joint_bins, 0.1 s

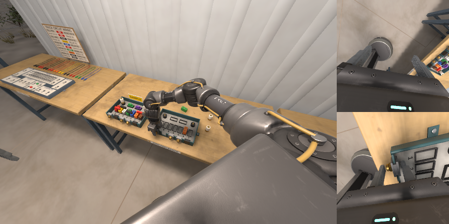R joints 71 17 -103 68 -67 -10 101, 553 -174 42, 0 0 -100, 65 -76 0, 42. L joints 132 52 -127 124 -74 19 -147, 430 370 373, 0 0 -100, 84 -54 0, 110. Torso joints 915. Base. Head -28 49. Camera 119 -37 758, 58 -31 -75, -48 -88 0

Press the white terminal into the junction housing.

133 131 131 137 121 129 134 98 128 128 128 128 128 128 128 255 128 128 128 128 128 128
